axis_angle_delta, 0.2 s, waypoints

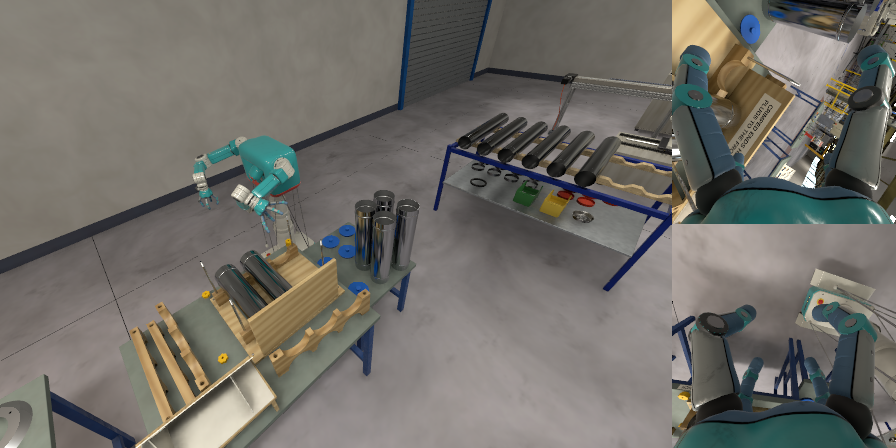R 452 -137 345, 0 0 -100, -87 49 0, 79, tips 0 -46 123, 47 0 123, 0 46 123, -47 0 123. L 342 649 599, -48 62 -62, -87 -30 38, 126, tips 0 87 114, 87 0 114, 0 -87 114, -87 0 114. Base. Camera 844 1689 1464, -50 -59 -64, -74 67 -4

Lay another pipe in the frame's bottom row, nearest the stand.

right position: 0.0 0.0 0.0; gripper: 7.9; thumb: 0.0 0.0 0.0; index: 0.0 0.0 0.0; middle: 0.0 0.0 0.0; ring: 0.0 0.0 0.0
left position: -3.7 2.9 1.7; rotation: -0.55 -0.56 0.62 8.9; thumb: 0.0 0.0 0.0; index: 0.0 0.0 0.0; middle: 0.0 0.0 0.0; ring: -0.1 0.0 -0.1
base: 0.0 0.0 0.0
